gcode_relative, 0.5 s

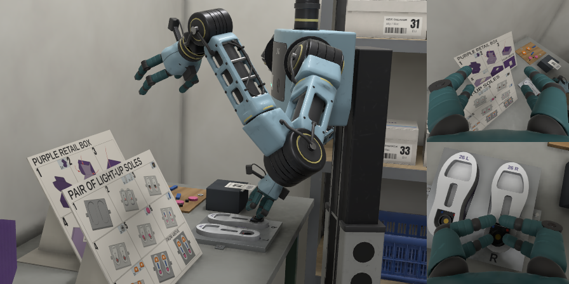R 157 -111 44, 51 -6 -86, -13 -99 0, 3, tips 19 -10 107, 19 9 107, -19 15 110, -19 -15 110. L 411 199 454, 44 -69 -57, -85 -53 0, 85, tips 19 51 131, 19 -51 131, -19 -51 131, -19 51 131. Base. Camera 383 1580 592, -7 -98 -19, -100 6 3

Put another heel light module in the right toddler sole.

T1 G91 G1 X1.0 Y-1.9 Z-4.2 A0.0 B0.0 C1.0 S2.3
T2 G91 G1 X0.0 Y0.0 Z0.0 A0.0 B0.0 C0.0 S85.7
